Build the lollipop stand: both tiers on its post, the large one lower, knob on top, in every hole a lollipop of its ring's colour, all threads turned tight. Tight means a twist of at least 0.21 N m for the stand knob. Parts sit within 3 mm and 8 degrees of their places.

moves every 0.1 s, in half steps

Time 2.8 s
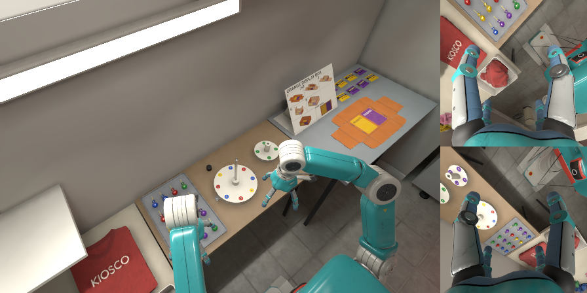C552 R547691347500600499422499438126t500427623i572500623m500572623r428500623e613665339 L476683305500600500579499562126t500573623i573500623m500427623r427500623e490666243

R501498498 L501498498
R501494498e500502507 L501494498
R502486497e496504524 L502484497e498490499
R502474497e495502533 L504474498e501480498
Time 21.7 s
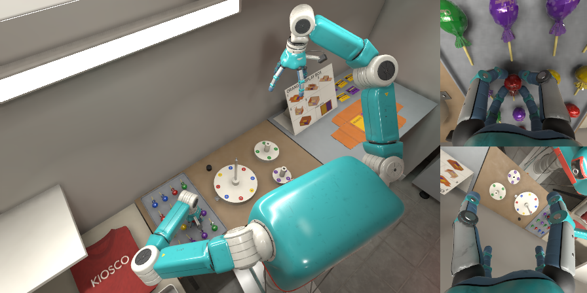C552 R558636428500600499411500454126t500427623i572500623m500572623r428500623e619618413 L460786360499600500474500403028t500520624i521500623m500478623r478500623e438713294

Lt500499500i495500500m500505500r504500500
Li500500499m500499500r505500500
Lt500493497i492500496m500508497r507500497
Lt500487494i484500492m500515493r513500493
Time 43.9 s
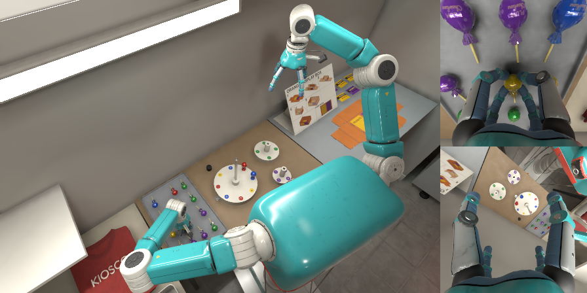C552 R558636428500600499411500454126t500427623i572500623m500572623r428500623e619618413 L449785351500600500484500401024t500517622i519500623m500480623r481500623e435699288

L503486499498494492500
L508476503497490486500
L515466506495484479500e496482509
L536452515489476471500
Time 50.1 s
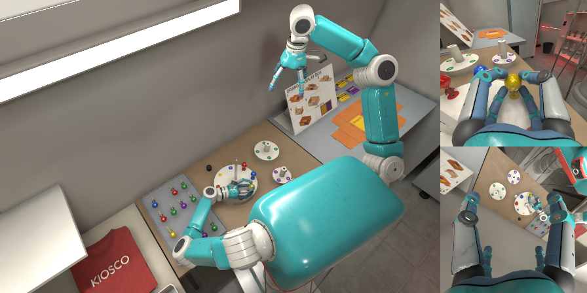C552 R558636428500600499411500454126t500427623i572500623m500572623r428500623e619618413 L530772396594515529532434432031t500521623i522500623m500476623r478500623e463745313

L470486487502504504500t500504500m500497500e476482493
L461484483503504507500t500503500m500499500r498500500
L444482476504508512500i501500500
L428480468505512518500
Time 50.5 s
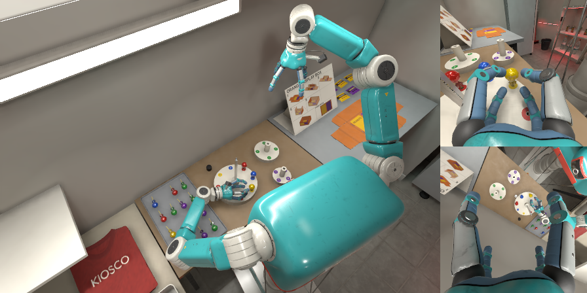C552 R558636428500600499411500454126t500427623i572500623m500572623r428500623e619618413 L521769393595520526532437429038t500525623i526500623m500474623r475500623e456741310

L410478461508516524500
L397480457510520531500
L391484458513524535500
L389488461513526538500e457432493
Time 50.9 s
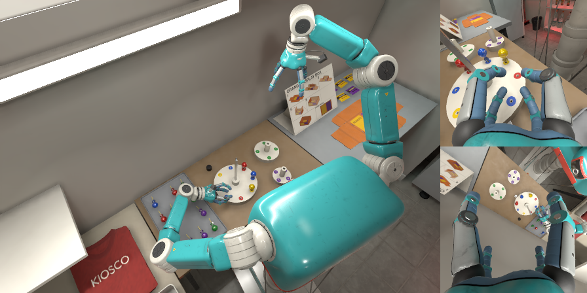C552 R558636428500600499411500454126t500427623i572500623m500572623r428500623e619618413 L502766384592537516534448422038t500525623i526500623m500474623r475500623e446728305

L386492469512528539500e463434501
L384494475512528539500e471442504
L384496479512528539500e477450509
L384498487512528539500e483456515
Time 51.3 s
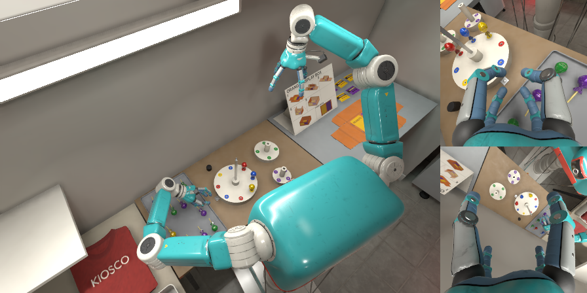C552 R558636428500600499411500454126t500427623i572500623m500572623r428500623e619618413 L473766377577564502528468410038t500525623i526500623m500474623r475500623e439715306

L384500494513528538500e488462521
L384500496511528537500
L382500500511528537500
L383500505511528537500
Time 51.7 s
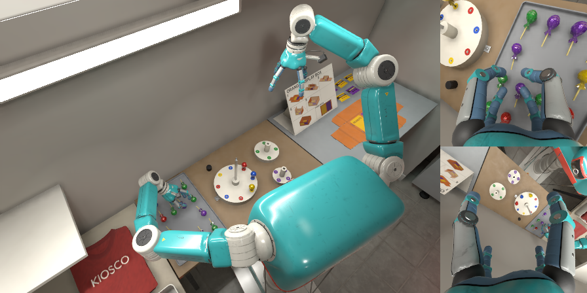C552 R558636428500600499411500454126t500427623i572500623m500572623r428500623e619618413 L447767376556583494515483403038t500525623i526500623m500474623r475500623e437708311

L385500509513530538500
L387502510515532539500
L390504513515534542500
L400506512516536544500
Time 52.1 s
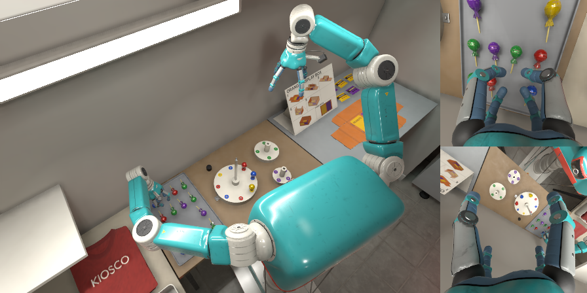C552 R558636428500600499411500454126t500427623i572500623m500572623r428500623e619618413 L421768378528596493495495400038t500525623i526500623m500474623r475500623e437704318

L428508510515532539500
L458506505513524531500
L482504502509516523500
L496502499504510515500
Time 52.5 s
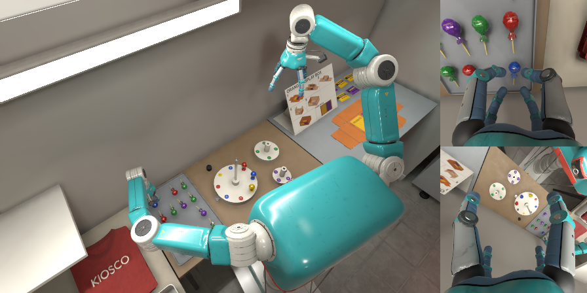C552 R558636428500600499411500454126t500427623i572500623m500572623r428500623e619618413 L409770380504600499476500403038t500525623i526500623m500474623r475500623e436702316

L501502498503506507500
hold
L501498498502500501500
hold
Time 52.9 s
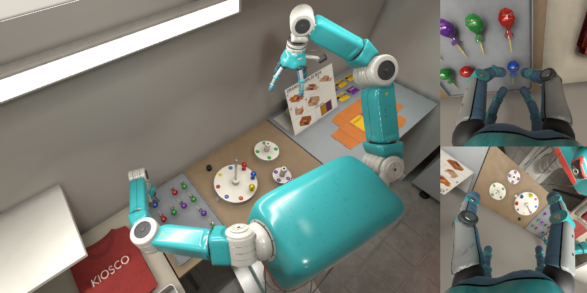C552 R558636428500600499411500454126t500427623i572500623m500572623r428500623e619618413 L409771380501600500474500404038t500525623i526500623m500474623r475500623e436702314

hold
L500514500
L500532500
L501548498499502502500
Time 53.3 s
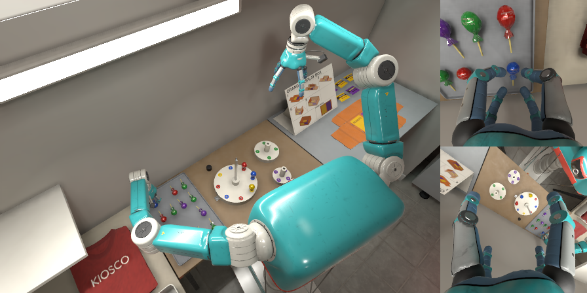C552 R558636428500600499411500454126t500427623i572500623m500572623r428500623e619618413 L409773380500600500474501403038t500525623i526500623m500474623r475500623e436704315

L503552499e508524517
L503544499e507518514
L501530498500500500500
L501516498
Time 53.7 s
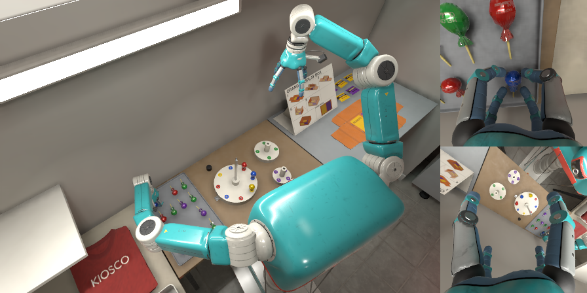C552 R558636428500600499411500454126t500427623i572500623m500572623r428500623e619618413 L409784380500600500473500404038t500525623i526500623m500474623r475500623e438708318

L501506498
hold
hold
hold
Lt500496500i495500500m500505500r506500500
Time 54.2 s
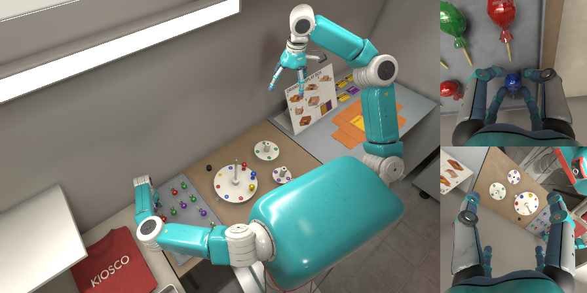C552 R558636428500600499411500454126t500427623i572500623m500572623r428500623e619618413 L409785380500600500473500404037t500525623i526500623m500474623r475500623e438709318

hold
Lt500496500i495500500m500505500
Lt500496500i494500500m500505500r506500500
Lt500496500i494500500m500505500r506500500
Lt500501500i499500499m500505500r501500499
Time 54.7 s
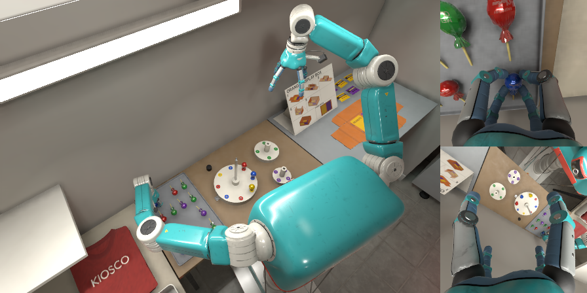C552 R558636428500600499411500454126t500427623i572500623m500572623r428500623e619618413 L409785380500600500473500404027t500521623i521500624m500480623r481500624e438709318

Lt500497499i494500497m500504498r506500497
Lt500492496i486500493m500511494r513500493
Lt500486494i480500490m500517491r520500490
Lt500486493i479500489m500519490r521500489
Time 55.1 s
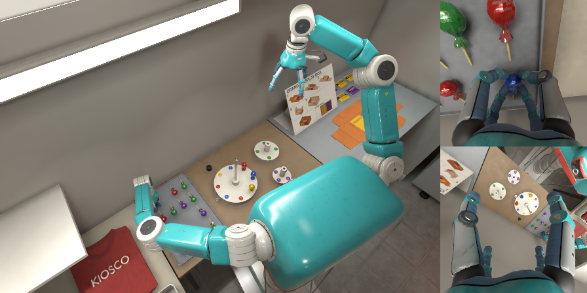C552 R558636428500600499411500454126t500427623i572500623m500572623r428500623e619618413 L409785380500600500473500404025t500520623i520500623m500482623r482500623e438709318

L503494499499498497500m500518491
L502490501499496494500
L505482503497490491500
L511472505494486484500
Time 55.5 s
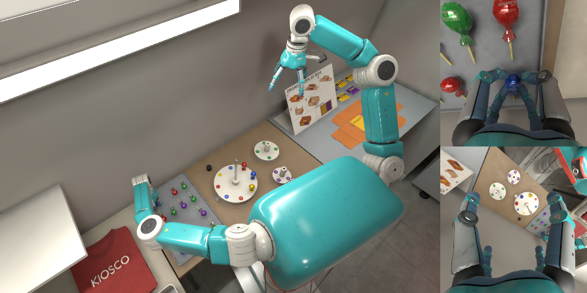C552 R558636428500600499411500454126t500427623i572500623m500572623r428500623e619618413 L409784380504600499477500403024t500519623i519500623m500482623r482500623e439709320

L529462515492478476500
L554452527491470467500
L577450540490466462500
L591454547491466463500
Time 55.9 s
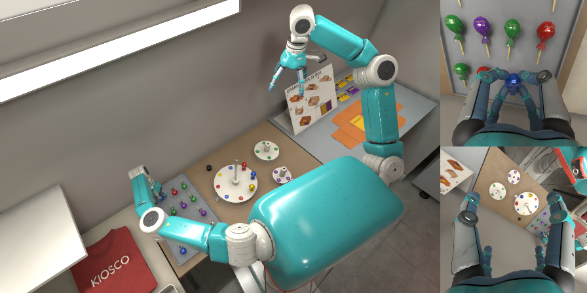C552 R558636428500600499411500454126t500427623i572500623m500572623r428500623e619618413 L421775386528596495497496400019t500517622i517500622m500485622r485500622e440707327

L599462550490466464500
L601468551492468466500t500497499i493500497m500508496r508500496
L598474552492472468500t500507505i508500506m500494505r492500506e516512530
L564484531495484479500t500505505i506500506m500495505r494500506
